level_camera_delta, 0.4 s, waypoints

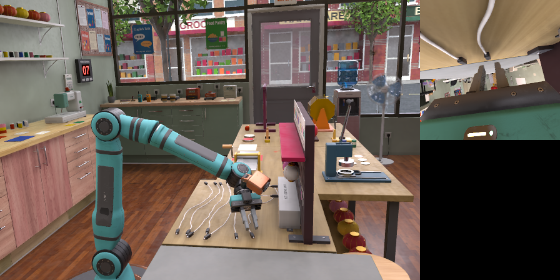R 120 573 1168, 12 57 -81, 99 0 15, 22. Camera 611, -1 22 98, 100 4 0

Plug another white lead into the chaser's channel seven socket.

R500521501500499500500
